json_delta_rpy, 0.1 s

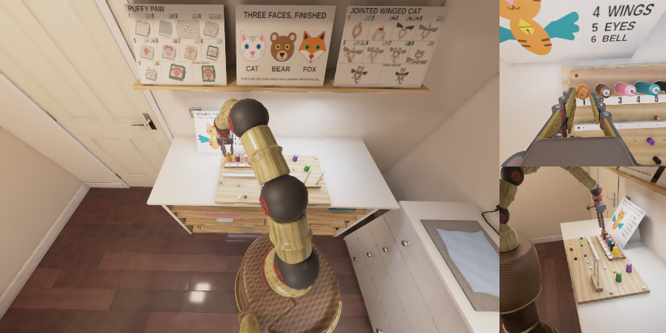R 744 -94 1002, 14 -9 -99, -52 -86 0, 30. Base. Camera 46 153 1812, 52 -31 -80, -50 -87 0

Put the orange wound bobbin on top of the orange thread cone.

{"arm": {"position": {"x": -7.8, "y": 0.9, "z": 5.0}, "rotation": {"roll": 0.3, "pitch": 0.1, "yaw": -2.0}}}
